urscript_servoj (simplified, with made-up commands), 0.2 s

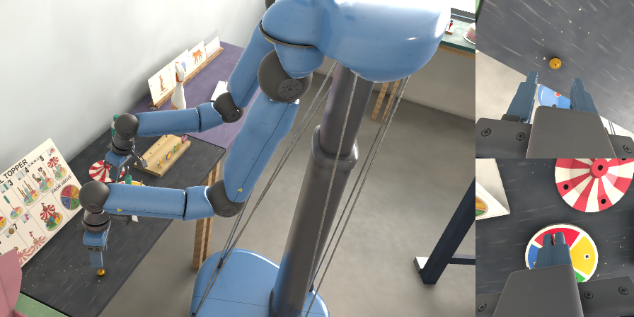R joints -24 15 76 -9 -80 43, 537 -49 75, 23 -7 -97, -31 -95 0, 3. L joints 12 8 89 2 -96 -6, 482 291 92, 2 -3 -100, 9 -100 3, 46. Torso joints 721. Base. Camera 162 1113 1141, -1 -78 -62, -99 -8 12
right: servoj([-0.4203, 0.2560, 1.3268, -0.1582, -1.4029, 0.7460])
right: rq_move(246)
left: servoj([0.2009, 0.1353, 1.5619, 0.0295, -1.6822, -0.1112])
left: rq_move(131)
set_torso([0.721])
set_base([0.000, 0.000, 0.0000])

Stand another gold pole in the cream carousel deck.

right: servoj([-0.4203, 0.2573, 1.3148, -0.1584, -1.3918, 0.7479])
right: rq_move(254)
